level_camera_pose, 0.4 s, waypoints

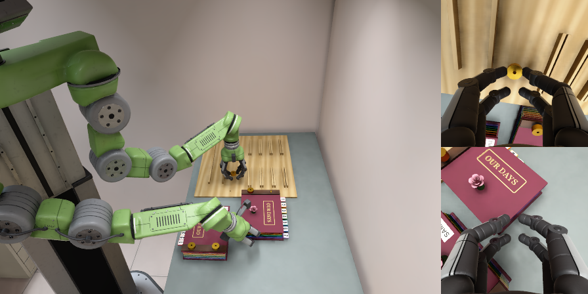R 36 842 684, 43 82 38, 67 0 -75, 12, tips 18 -14 146, 18 14 147, -18 14 147, -18 -14 147. L -4 853 1004, 0 100 0, 100 0 10, 20, tips 18 18 147, 18 -18 147, -18 -14 145, -18 15 146. Base. Camera 904, -4 57 82, 100 7 0
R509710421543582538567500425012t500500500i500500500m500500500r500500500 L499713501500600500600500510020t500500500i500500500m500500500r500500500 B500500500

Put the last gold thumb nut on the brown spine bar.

Ri500501499 L503705497500600500588500548005t500495498i500508497m500503499r500497499
